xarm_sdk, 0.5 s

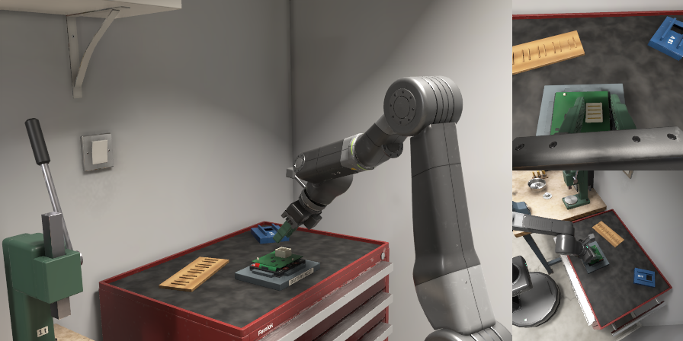R 595 -219 96, 66 0 -75, 5 -100 5, 38. Base. Camera -187 872 492, 61 -77 -17, -79 -62 -3
arm.set_servo_cartesian([595.4, -219.1, 95.8, 176.4, -41.5, 5.0])
arm.set_gripper_position(293)
base.move(0.0, 0.0, 0.0)

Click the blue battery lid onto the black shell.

arm.set_servo_cartesian([619.6, -244.1, 103.0, 153.3, -32.5, 39.1])
arm.set_gripper_position(525)
base.move(0.1, 0.0, 0.0)
